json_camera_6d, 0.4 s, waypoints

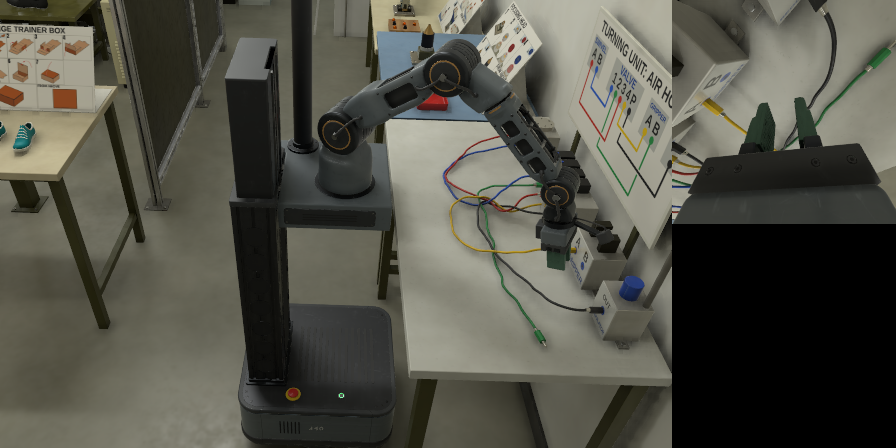R 507 80 1325, 18 84 52, -54 52 -66, 28. Base. Camera 1843, 3 -77 -63
{"arm": {"position": [0.507, 0.080, 1.325], "rotation": [0.821, 0.162, -0.548, -0.543, 0.521, -0.659], "gripper": 0.028}, "base": [0.000, 0.000, 0.000]}

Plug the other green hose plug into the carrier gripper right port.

{"arm": {"position": [0.464, 0.133, 1.259], "rotation": [0.475, 0.360, -0.803, -0.875, 0.284, -0.391], "gripper": 0.028}, "base": [0.000, 0.000, 0.000]}
